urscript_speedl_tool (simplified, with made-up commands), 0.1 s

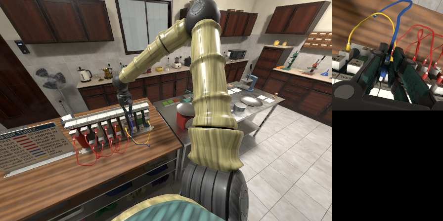R -260 475 607, 1 100 0, -89 1 -45, 13. Base. Head -54 36. Camera 844, 0 59 80, 100 0 0

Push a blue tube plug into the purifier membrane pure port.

speedl(in_tool([-0.052, 0.117, 0.255, 0.00, 0.00, 0.00]), a=5)
rq_move(255)
set_base([0.000, 0.000, 0.00])
set_head([0.00, 0.00])
